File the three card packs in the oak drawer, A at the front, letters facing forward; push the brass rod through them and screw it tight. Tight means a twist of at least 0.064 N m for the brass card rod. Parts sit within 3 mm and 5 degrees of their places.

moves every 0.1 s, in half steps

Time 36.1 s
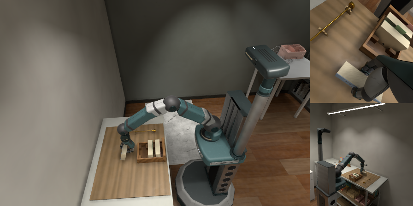C540 R430766439440580506580560492034t515524623i521572625m504575625e515664442

Rt501513497i499487497m500492498
Ri499486497
Rm500493499
R500498500t501514497
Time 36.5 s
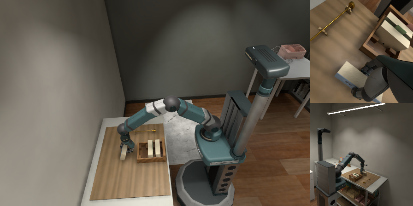C540 R430766439440580506580560492032t515524624i521570625m504572624e515664442

R501488498
R503476500500504500500
R509460497499520504500t501515497i500488497m501494499
R516450494498538506500
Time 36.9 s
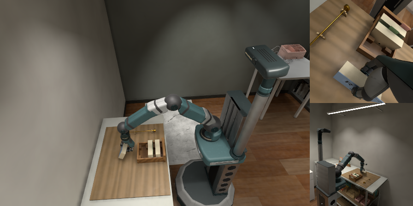C540 R431760439440579511577561485031t515524624i521569625m504571625e517661442

R522448493498550506500
R522452493497554508500
R522454493497554508500
R522454493495554507500
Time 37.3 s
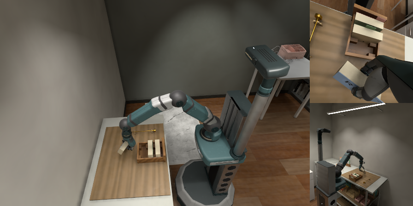C540 R436750439444576533562564455031t515524624i521569625m505571625e524654441

R521456495495554507500
R521462495494556505500
R519468494493556507500
R518472495493554507500
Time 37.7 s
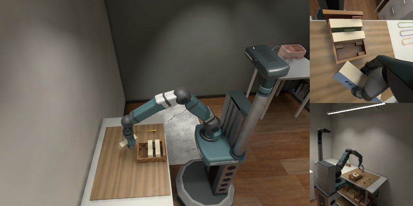C540 R440742438457576549536564432031t515524624i521569625m505571625e529649441

R518476495491554506500
R518480495491554506500
R518484495491554506500
R518486498489554505500
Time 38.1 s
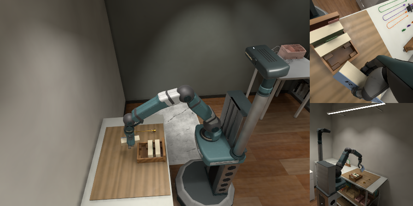C540 R445739438475578557503560420031t515524624i521569625m505571625e534646441

R518488498488554506500
R518490498488554506500
R517492497488552506500
R516494499487552505500
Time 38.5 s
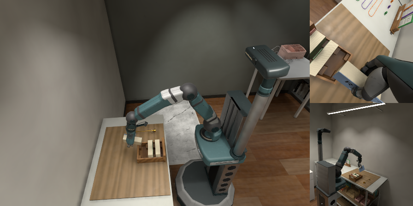C540 R449737437494582556469552420031t515524624i521569625m505571625e538643442

R517496500487554505500
R519496501487554505500
R519498501485552504500
R516498501484552506500
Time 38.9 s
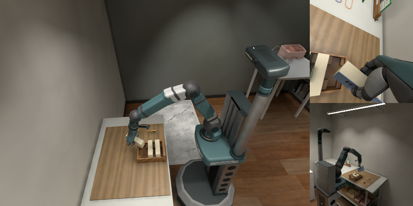C540 R453737437512588546439543434031t515524624i521569625m505571625e542641443

R518500503484552506500
R519500504484552506500
R520502502484552506500
R519502501482552505500
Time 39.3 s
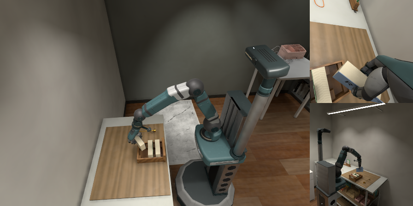C540 R458738437522593528416533458031t515524624i521569625m505571625e547638444

R518506503482552505500
R519510504481552506500
R521520505481552506500
R521528505481550506500
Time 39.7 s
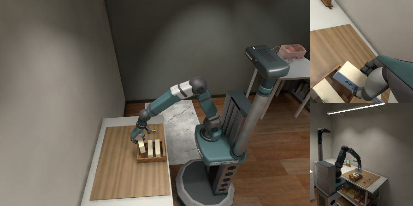C540 R462741436525597506404525489031t515524624i521569625m505571625e551636445

R517536504484542506500
R513538502488532504500
R509526501492518501500
R503510502497506500500
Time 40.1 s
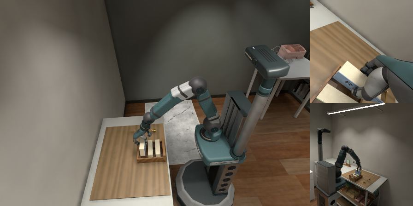C540 R464748436523597493403523506031t515524624i521569625m505571625e551636446

hold
hold
R500510497503494500500
R498524496504492501500
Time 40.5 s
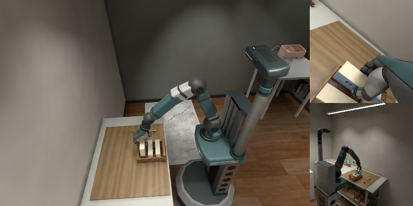C540 R464749436523597495403523503031t515524624i521569625m505571625e550637446

R498534496502494501500
R500540497
R501544498
R501542498
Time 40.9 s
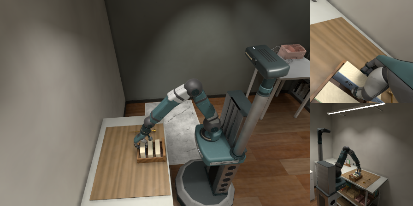C540 R464758436522597495403523502031t515524624i521569625m505571625e545639445

R501536498
R501530498
R498516499t502515496m499495498
hold
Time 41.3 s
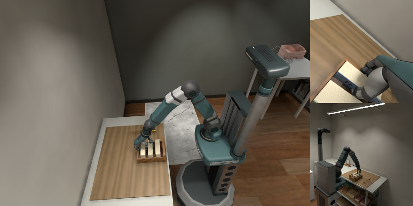C540 R464763435522597495402522502030t516524624i521568625m504570624e541641445

R500504500
hold
hold
R500500500500500500500
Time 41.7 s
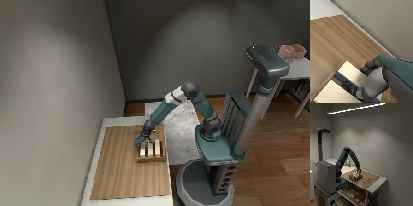C540 R464763436521598495402522502030t516524624i521568625m504569624e541641445

Rt501517496m500497500
hold
hold
R500500500500500500500
hold
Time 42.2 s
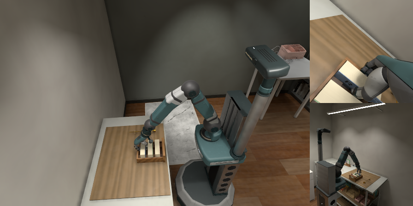C540 R464763436521598495402521502030t516524624i521568625m504570625e541641445

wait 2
Rt500515496
Rt500507499i500495499m500498500
Rt500499500i500501500m500501500
Rt500498500i500502500m500502500
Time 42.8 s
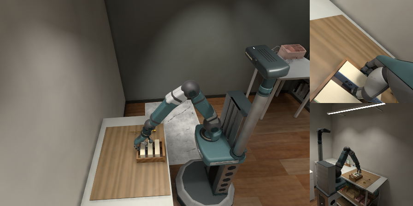C540 R464763436521598495402521502032t516523624i521570625m504571625e541641445

Rt500498500i500502500m500502500
Rm500502500
hold
R501486498501500498500
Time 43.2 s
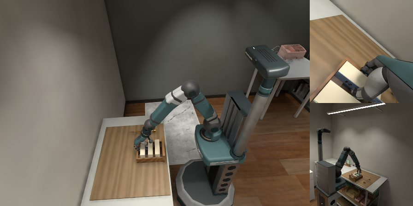C540 R464763436522598495402522502035t516522624i521572625m504572625e541641445

R502462497500500497500
R501438498
R503426500
R502418501i500499500
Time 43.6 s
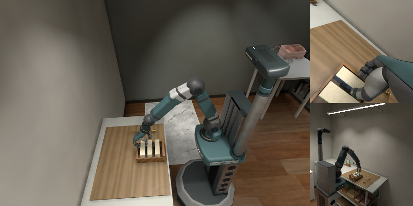C540 R464750435522597495403522502036t516522624i521572625m504573625e548638445

R500416500i499500500
R500434500i500501500
R500468500t500499500
Ri500501500
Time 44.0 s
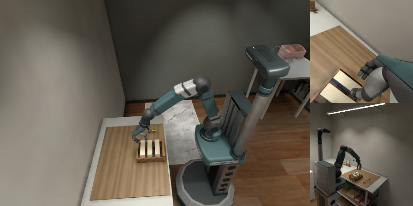C540 R464739436522597495403522502037t516521624i521572625m504573625e556635446

hold
hold
B500500497
B500500488
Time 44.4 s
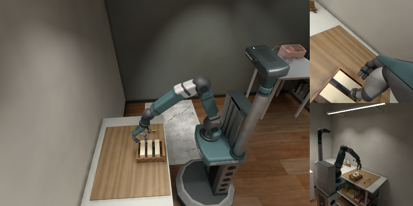C540 R464739436522597495403523502037t516521624i521572625m504573625e556635446

B500500476
R499500502 B499500463
B499500452
B499500443
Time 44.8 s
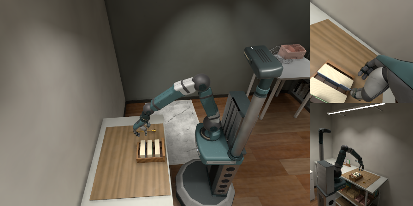C540 R464739452522597493404523514037t516521624i521572625m504573625e556635450

R500500503 B499500435
B498500428
B498500423
B498500421
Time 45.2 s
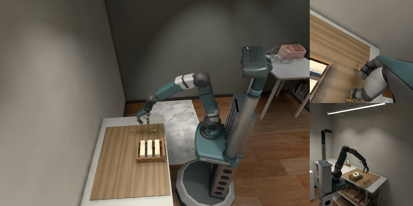C540 R468739480520597488409523534037t516521624i521572625m504573625e558635459

B499500420
B499500421
B499500424
B498500429
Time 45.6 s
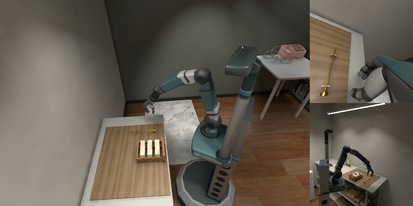C540 R479739509517597484419523554037t516521624i521572625m504573625e561635468

B498500436
R500500500 B499500445
B499500455
B499500466
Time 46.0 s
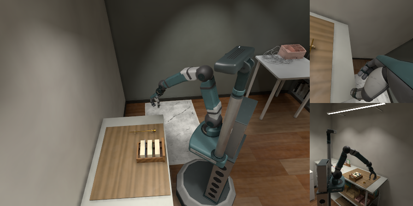C540 R490739526514597482428523566037t516521624i521572625m504573625e566635473

B500500477
R501500498 B500500489
R498500499 B497500495
B489500494
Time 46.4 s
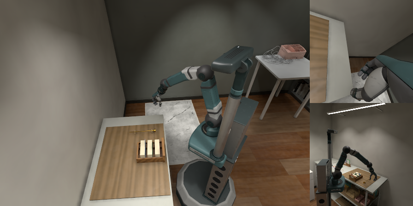C540 R493739529513597481430523568037t516521624i521572625m504573625e567635474

R501498498 B479500487
B470500481
R503498500 B461501474
B454501469
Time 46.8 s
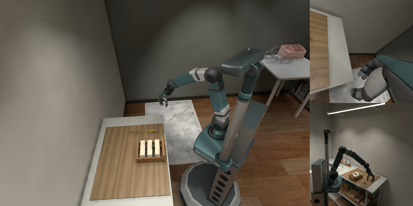C540 R509739527512597480435523572037t516521624i521572625m504573625e577635468

B447502465
B441502462
B436502459
B432503457
